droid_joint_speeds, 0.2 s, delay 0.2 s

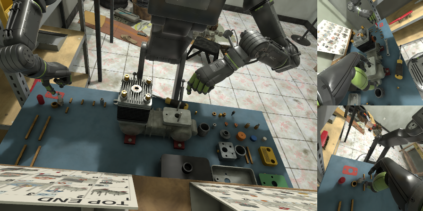R joints 52 61 -63 74 97 -108 -143, 365 -424 94, 0 1 -100, -91 42 0, 12, tips 15 27 125, 15 66 126, 6 43 75, -10 40 67, -21 39 60. L joints 40 40 -46 124 67 -77 -8, 371 72 182, 0 0 -100, -31 95 0, 39, tips 15 -10 124, 15 -84 125, 7 -43 74, -10 -40 66, -21 -39 60. Torso joints 454. Base. Camera 892 -154 662, -66 13 -74, -1 98 18

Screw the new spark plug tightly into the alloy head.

[-0.08, -0.10, -0.04, -0.16, -0.10, 0.11, -0.09, 0.87, 0.000, 0.000, 0.000, 0.000, 0.000, 0.000, 0.000, 0.000, 0.000, 0.000, 0.000, 0.000, 0.000, 0.000, 0.000, 0.00, 0.00, 0.00, 0.00, 0.00, 0.00, 0.00, 0.59, 0.000, 0.000, 0.000, 0.000, 0.000, 0.000, 0.000, 0.000, 0.000, 0.000, 0.000, 0.000, 0.000, 0.000, 0.000, 0.000, 0.000, 0.000, 0.00]
